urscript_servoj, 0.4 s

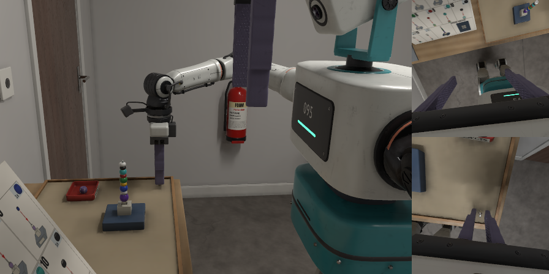R joints 107 66 -112 107 -85 82 -145, 432 -346 34, 1 0 -100, 7 -100 0, 23. L joints 155 33 -102 101 -32 104 -111, 277 126 370, 0 0 -100, 0 -100 0, 128. Torso joints 350. Base. Camera 361 628 453, -5 -95 -29, -100 5 2
servoj([1.8754, 1.1574, -1.9520, 1.8685, -1.4888, 1.4361, -2.5296]) # right
rq_move(210) # right
servoj([2.7122, 0.5685, -1.7850, 1.7550, -0.5532, 1.8150, -1.9299]) # left
rq_move(0) # left
set_torso([0.350])
set_base([0.000, 0.000, 0.0000])

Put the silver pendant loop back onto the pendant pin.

rq_move(255) # right
set_base([0.000, 0.000, -0.0001])
